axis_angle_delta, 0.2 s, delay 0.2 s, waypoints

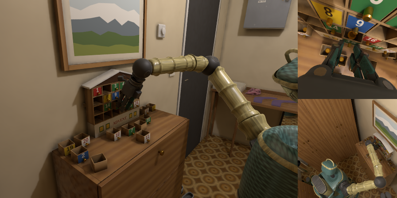R 759 -131 146, 48 -14 -87, -28 -96 0, 29. Camera 368 634 468, 30 -90 -32, -94 -33 3

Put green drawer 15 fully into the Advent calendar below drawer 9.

position: 2.4 -0.7 0.0; rotation: -0.10 1.00 0.00 0.3
